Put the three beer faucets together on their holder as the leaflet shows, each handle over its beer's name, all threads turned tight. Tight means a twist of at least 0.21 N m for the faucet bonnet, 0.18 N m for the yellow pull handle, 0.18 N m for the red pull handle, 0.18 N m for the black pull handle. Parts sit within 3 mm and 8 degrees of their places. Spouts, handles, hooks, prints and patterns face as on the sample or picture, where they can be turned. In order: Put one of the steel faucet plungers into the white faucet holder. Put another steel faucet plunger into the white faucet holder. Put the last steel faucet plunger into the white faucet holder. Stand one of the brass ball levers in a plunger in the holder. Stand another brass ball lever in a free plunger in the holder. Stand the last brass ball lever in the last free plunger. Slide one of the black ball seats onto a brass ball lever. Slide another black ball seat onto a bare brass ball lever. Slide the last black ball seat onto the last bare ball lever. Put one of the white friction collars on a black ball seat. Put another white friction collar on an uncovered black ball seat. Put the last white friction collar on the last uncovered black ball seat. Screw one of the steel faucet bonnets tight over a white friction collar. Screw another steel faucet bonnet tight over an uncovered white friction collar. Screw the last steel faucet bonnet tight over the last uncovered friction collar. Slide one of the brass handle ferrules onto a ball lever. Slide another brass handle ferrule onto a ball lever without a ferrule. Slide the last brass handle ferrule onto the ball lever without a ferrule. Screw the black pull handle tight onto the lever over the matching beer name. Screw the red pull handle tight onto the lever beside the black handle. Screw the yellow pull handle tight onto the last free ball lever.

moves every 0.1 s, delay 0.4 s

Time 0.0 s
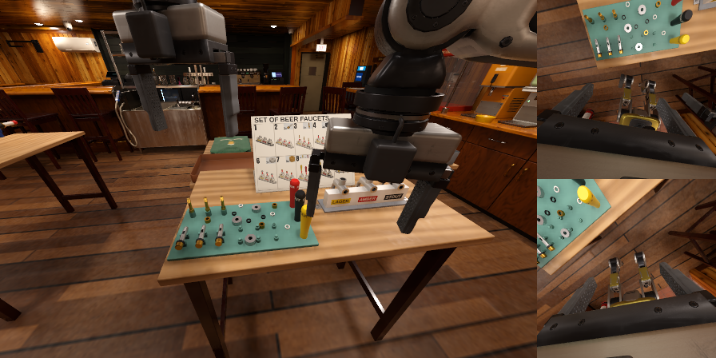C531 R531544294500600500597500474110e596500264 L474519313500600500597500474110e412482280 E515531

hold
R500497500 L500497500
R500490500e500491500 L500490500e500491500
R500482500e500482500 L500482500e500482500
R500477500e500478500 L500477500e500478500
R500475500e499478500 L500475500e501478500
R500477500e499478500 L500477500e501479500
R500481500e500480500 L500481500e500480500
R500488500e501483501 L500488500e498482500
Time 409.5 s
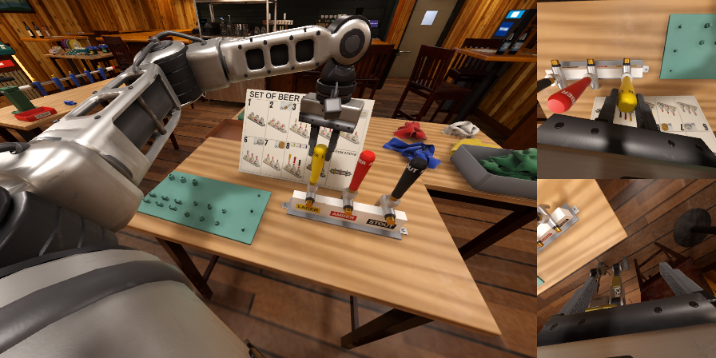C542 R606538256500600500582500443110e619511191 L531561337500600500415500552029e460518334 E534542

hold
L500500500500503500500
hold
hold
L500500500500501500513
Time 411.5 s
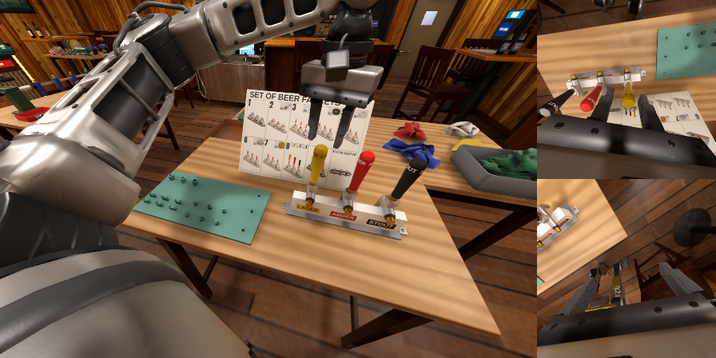C542 R606538256500600500582500443110e619511191 L527545322500600500419500559042e458510332 E534542

hold
hold
hold
hold
hold
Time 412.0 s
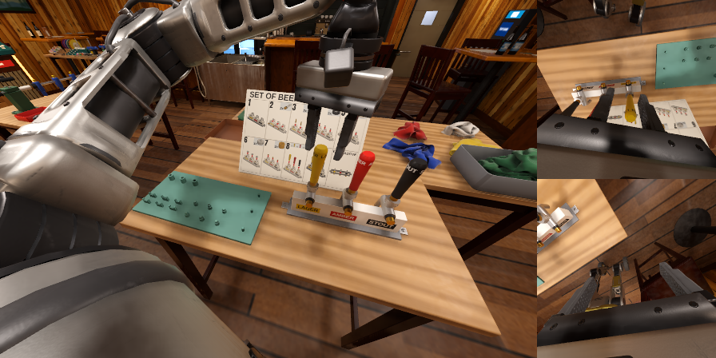C542 R606538256500600500582500443110e619511191 L525544315500600500419500559042e458509332 E534542

hold
hold
hold
hold
hold
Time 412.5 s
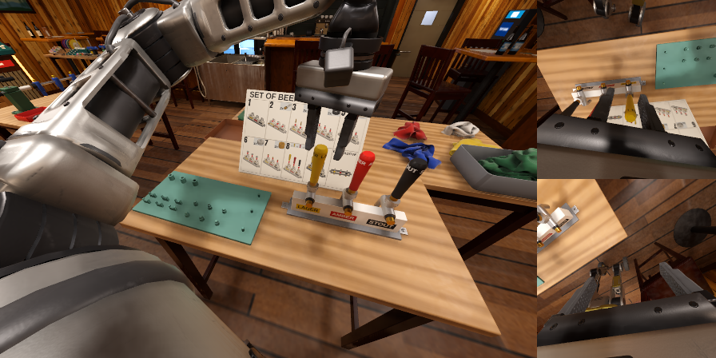C542 R606538256500600500582500443110e619511191 L525544315500600500419500559042e458509332 E534542

hold
hold
hold
hold
hold
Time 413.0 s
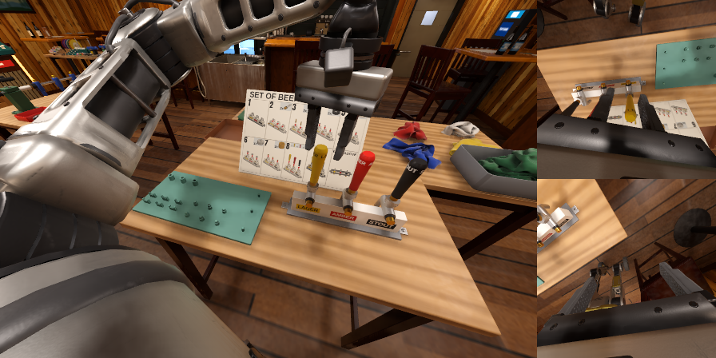C542 R606538256500600500582500443110e619511191 L525544315500600500419500559042e458509332 E534542

done
